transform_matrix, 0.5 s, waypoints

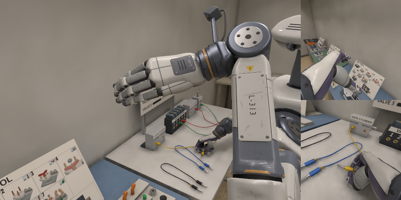R 428 -245 -5, -6 43 -90, 99 13 0, 3, tips 18 33 105, 18 58 107, 7 44 73, -10 40 65, -21 39 58. L 343 434 615, 73 -16 -67, -41 -88 -24, 96, tips 15 12 123, 21 -106 124, 4 -106 125, -13 -107 122, -28 -104 102. Base. Camera 71 803 773, 52 -77 -37, -83 -56 -1
right matrix: -0.117 0.992 -0.057 0.428 0.892 0.130 0.433 -0.245 0.437 0.000 -0.899 -0.005; gripper: 0.003; thumb: 0.018 0.033 0.105; index: 0.018 0.058 0.107; middle: 0.007 0.044 0.073; ring: -0.010 0.040 0.065; little: -0.021 0.039 0.058
left matrix: 0.548 -0.412 0.728 0.343 -0.451 -0.879 -0.157 0.434 0.705 -0.242 -0.667 0.615; gripper: 0.096; thumb: 0.015 0.012 0.123; index: 0.021 -0.106 0.124; middle: 0.004 -0.106 0.125; ring: -0.013 -0.107 0.122; little: -0.028 -0.104 0.102
base: 0.000 0.000 0.000

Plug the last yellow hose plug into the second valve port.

right matrix: -0.103 0.994 -0.046 0.427 0.892 0.113 0.437 -0.245 0.439 0.003 -0.898 0.011; gripper: 0.000; thumb: 0.018 0.042 0.102; index: 0.020 0.050 0.103; middle: 0.007 0.044 0.067; ring: -0.010 0.040 0.059; little: -0.021 0.039 0.054
left matrix: 0.548 -0.412 0.728 0.342 -0.451 -0.879 -0.157 0.433 0.704 -0.242 -0.667 0.615
